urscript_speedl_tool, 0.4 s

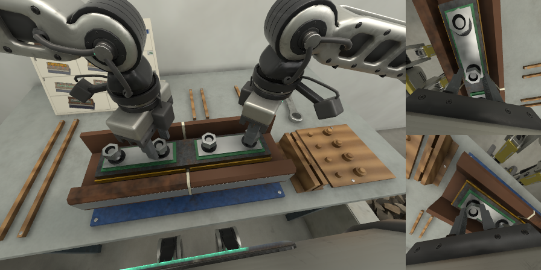R 113 278 216, 1 100 0, -54 0 -84, 29. L -95 277 188, 0 100 0, 30 0 95, 44. Base. Head -8 53. Camera 442, 0 79 61, 100 0 0

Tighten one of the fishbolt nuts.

speedl(in_tool([0.000, 0.000, 0.002, 0.00, 0.00, 0.00]), a=5) # right
rq_move(255) # right
speedl(in_tool([0.001, 0.000, 0.002, -0.01, 0.00, 0.00]), a=5) # left
rq_move(245) # left
set_base([0.000, 0.000, 0.000])
set_head([0.00, 0.00])
